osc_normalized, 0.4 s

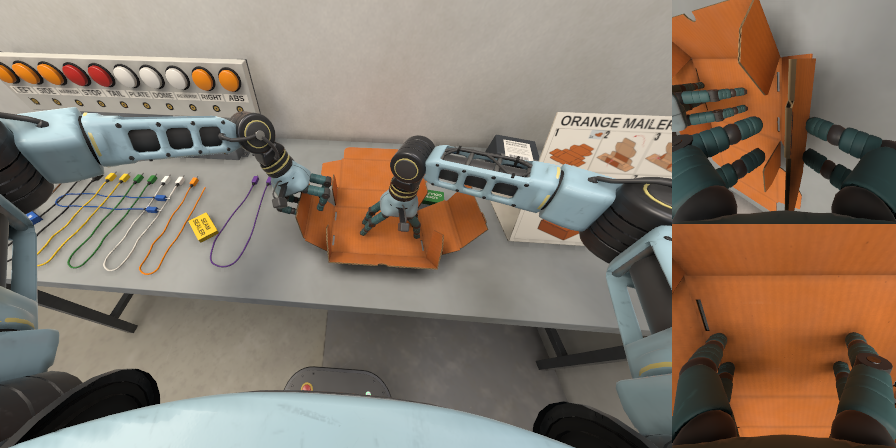R 488 -116 14, 1 0 -100, 0 100 0, 112, tips 19 -67 130, 19 71 129, -19 66 131, -19 -66 131. L 487 81 79, 0 -45 -89, 0 89 -45, 37, tips 19 26 111, 19 -27 111, -19 -27 111, -19 27 111. Base. Head 4 53. Camera 124 6 501, 60 4 -80, 6 -100 0

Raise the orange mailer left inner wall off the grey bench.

[0.000, -0.002, 0.000, 0.000, 0.000, 0.000, -0.90, 0.000, 0.008, 0.006, 0.000, -0.027, 0.015, 0.000, 0.000, 0.000, 0.000, 0.000, 0.000, 0.000, -0.228, 0.074, 0.293, 0.005, -0.005, 0.35, 0.000, 0.000, 0.000, 0.000, 0.000, 0.000, 0.000, 0.000, 0.000, 0.000, 0.000, 0.000, 0.000, 0.000, 0.000, 0.000, 0.000]
